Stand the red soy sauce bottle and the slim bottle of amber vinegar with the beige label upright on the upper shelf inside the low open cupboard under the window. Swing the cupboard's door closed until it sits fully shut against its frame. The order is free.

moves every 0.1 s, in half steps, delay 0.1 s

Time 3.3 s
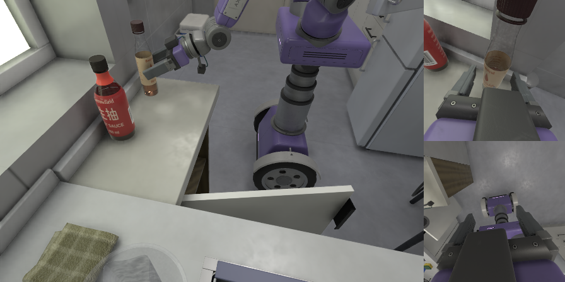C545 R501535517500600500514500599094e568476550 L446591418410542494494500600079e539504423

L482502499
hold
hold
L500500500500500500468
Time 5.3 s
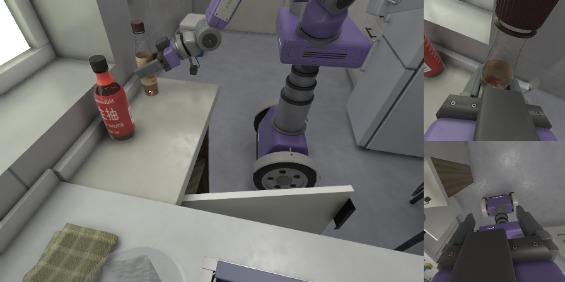C545 R501535517500600500514500599094e568476550 L444590418410543494493500600051e541501423

L573472479500502500500
L587484469
L590496468500504500500
L592502467
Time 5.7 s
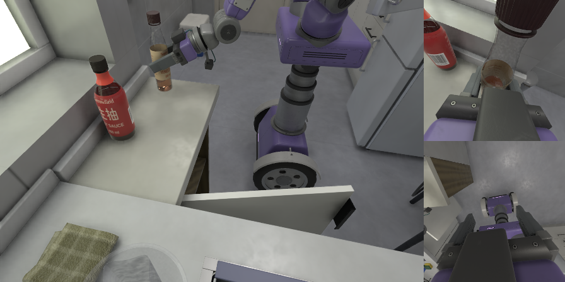C545 R501535517500600500514500599094e568476550 L461585413410543495495500600051e552494419

L594502466501504502500
L594500466
L594500466500504500500
L594502466
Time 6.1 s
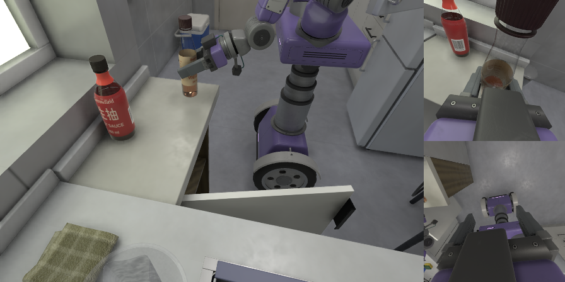C545 R501535517500600500514500599094e568476550 L481585406409542497497500600051e562490415

L594502466500504500500
L589502468
L578502473500502500500
L559500480500502500500
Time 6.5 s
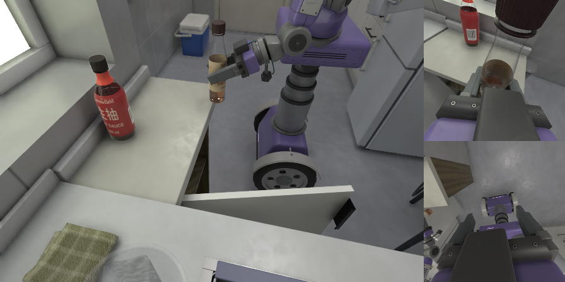C545 R501535517500600500514500599094e568476550 L501586400409542499499500600051e570489413

L540500486
L520500492
hold
hold
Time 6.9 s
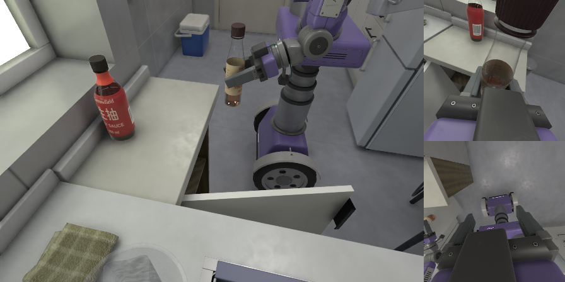C545 R501535517500600500514500599094e568476550 L508586397409542500500500600051e572488412

hold
R500504500 L500502500
R500514500e500514500 L500512500e502514499
R500528500e500530500 L500528500e504528500
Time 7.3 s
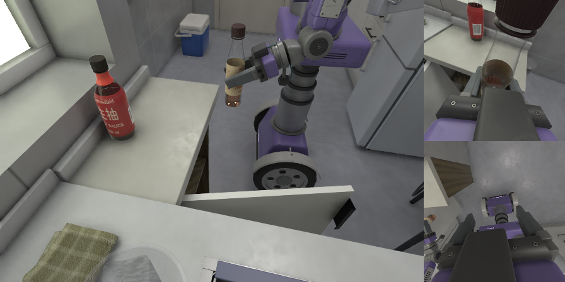C545 R501536517500600500514500599094e568477550 L508587397409542500500500600051e572490412

R501542502e500540500 L500540500e502542499
R500550500e500542500 L500548500e496548495
R500550500e500542500 L501548502e496548495
R500542500e500540500 L501542502e500542500
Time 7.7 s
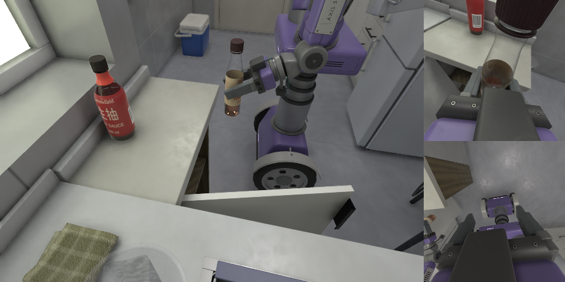C545 R501547517500600500514500599094e568486550 L508598397409542500500500600051e571500411

R501540502e501540502 L502538499e500540500
R503540501e501540502 L502536499e501538502
R500540500e500540500 L500538500e501540502
R500538500e500540500 L500536500e503538501
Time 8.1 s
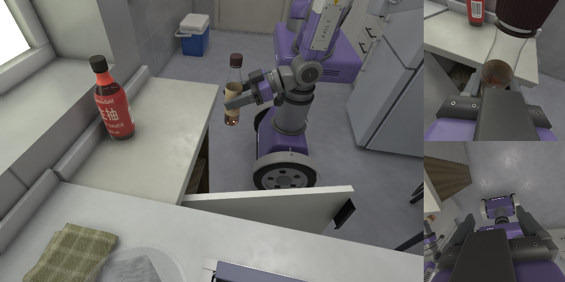C545 R501556517500600500514500599094e568495551 L508607397409542500500500600051e571509411

R500538500e500540500 L500538500e501538502
R500536500e500540500 L501534502e503536503
R500528500e501540497 L501526502e507530508
Re502526499 L500512500e507516508
